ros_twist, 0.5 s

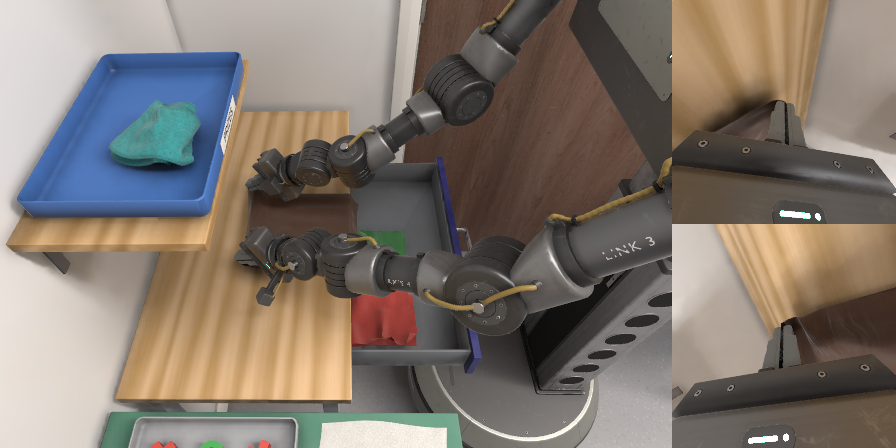R 704 -182 808, 76 -28 -59, -55 21 -81, 2. L 696 21 810, 73 -36 -59, 53 -25 81, 2. Base. Camera 477 516 1557, 3 -61 -79, -100 -2 -2

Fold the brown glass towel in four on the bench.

right_twist: {linear: {x: 0.000, y: 0.000, z: 0.000}, angular: {x: 0.00, y: 0.00, z: 0.00}}
right_gripper: {position: 0.004}
left_twist: {linear: {x: 0.000, y: 0.000, z: 0.000}, angular: {x: 0.00, y: 0.00, z: 0.00}}
left_gripper: {position: 0.000}
cmd_vel: {linear: {x: 0.000, y: 0.000}, angular: {z: 0.000}}
